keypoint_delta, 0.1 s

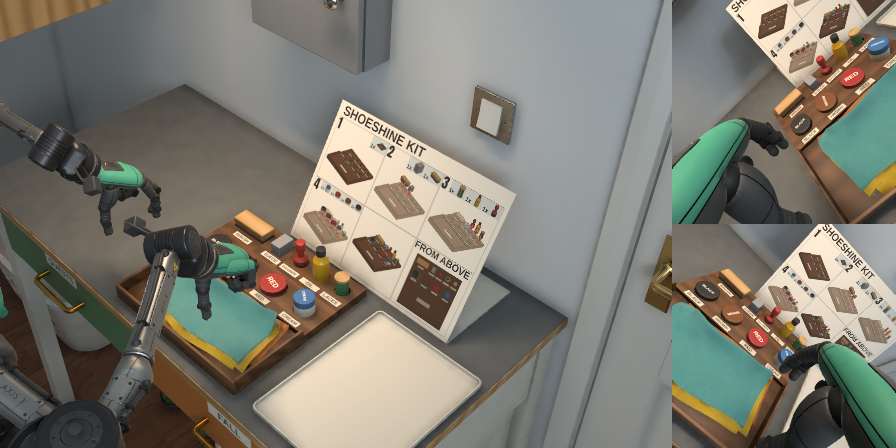R -176 1003 1001, 1 100 0, 57 -1 82, 75, tips 15 2 125, 24 92 126, 6 92 126, -10 40 66, -21 39 60. L -366 1003 1197, -1 100 0, -79 0 -61, 75, tips 15 -2 125, 23 -93 126, 6 -92 126, -10 -40 66, -22 -39 60. Base. Camera 1172, 0 65 76, 100 -1 0

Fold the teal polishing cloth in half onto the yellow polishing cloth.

R485496509488501482512500517t500486499i500514498m500515500r500500500l501501499 L485497509483500487515500512t500514499i500490500m500486500r500500500l501499499 B500500500
